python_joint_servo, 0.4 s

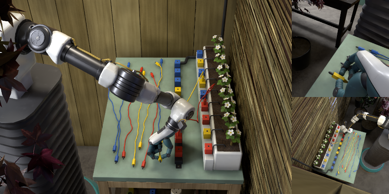R joints -40 72 74 98 -89 -129, 2 -601 44, -40 -16 -90, -37 93 0, 2, tips 19 35 106, 19 57 108, 7 46 62, -10 43 56, -22 42 51. Torso joints 439. Base. Camera -962 -912 1242, 71 27 -65, 32 -95 -4
arm.servo_j([-0.705, 1.263, 1.296, 1.711, -1.552, -2.245])
arm.gripper.move(0.002)
arm.move_thumb(0.019, 0.035, 0.106)
arm.move_index(0.019, 0.057, 0.108)
arm.move_middle(0.007, 0.046, 0.062)
arm.move_ring(-0.010, 0.043, 0.056)
arm.move_little(-0.022, 0.042, 0.051)
torso.move(0.439)
base.move(0.000, 0.000, 0.000)

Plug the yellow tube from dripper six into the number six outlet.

arm.servo_j([-0.796, 1.332, 1.492, 1.729, -1.481, -1.956])
arm.gripper.move(0.000)
arm.move_thumb(0.019, 0.044, 0.102)
arm.move_index(0.020, 0.048, 0.102)
arm.move_ring(-0.010, 0.043, 0.055)
arm.move_little(-0.021, 0.042, 0.051)
